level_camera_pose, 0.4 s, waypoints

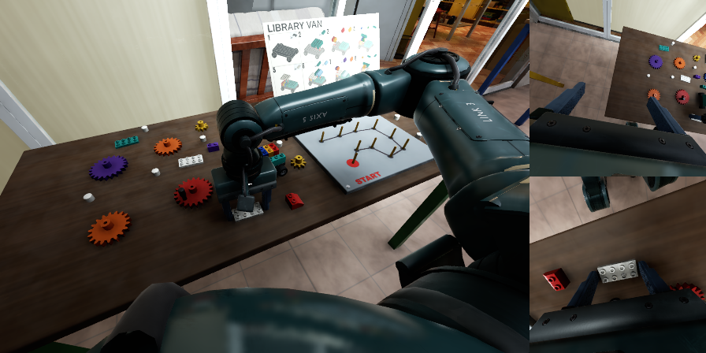R -37 383 272, 0 100 1, -94 0 -34, 72. L -505 57 65, -24 83 51, 91 1 41, 110. Base. Head -24 46. Camera 397, 0 72 70, 100 0 0
R491596318500600501406500466072 L374514266476583551591501541110 B500500500 E500500

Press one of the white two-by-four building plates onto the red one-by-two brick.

R491596318500600501406500466052
